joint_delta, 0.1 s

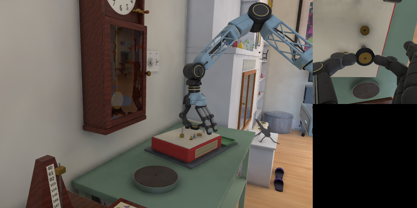R joints 18 46 49 107 140 -51 65, 649 200 886, -8 2 -100, -96 25 8, 36, tips 0 -30 158, 30 95 176, 0 29 160, -30 95 177. Torso joints 471. Camera 333 1314 1220, 42 -89 -19, -90 -43 2

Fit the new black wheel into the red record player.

R503531501482511485481485t500506498i500500500m500490496r500501499
